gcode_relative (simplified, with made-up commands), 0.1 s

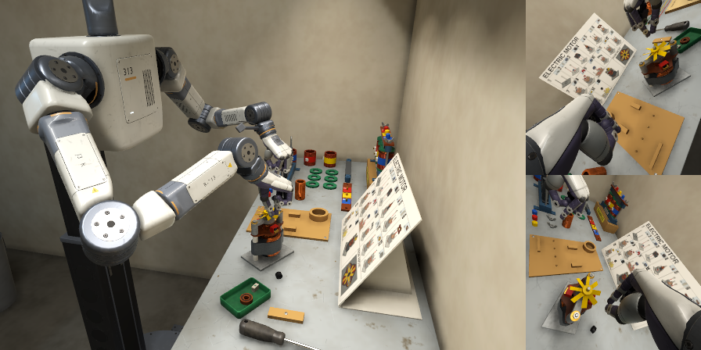R 493 -20 179, 1 2 -100, 71 70 3, 0, tips 15 39 125, 16 53 126, 7 44 75, -10 40 66, -21 39 60. L 444 251 163, -3 1 -100, -87 49 3, 0, tips 21 -43 80, 18 -44 123, 6 -44 74, -10 -41 66, -22 -39 60. Base. Camera 668 -846 644, -22 89 -39, 97 24 -1

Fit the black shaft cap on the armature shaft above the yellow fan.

T1 G91 G1 X4.0 Y-7.8 Z-4.1 A0.0 B0.0 C-0.7 S19.8
T1 M100 (thumb) 0.0 -1.7 0.0
T1 M100 (index) 0.4 1.3 -0.3
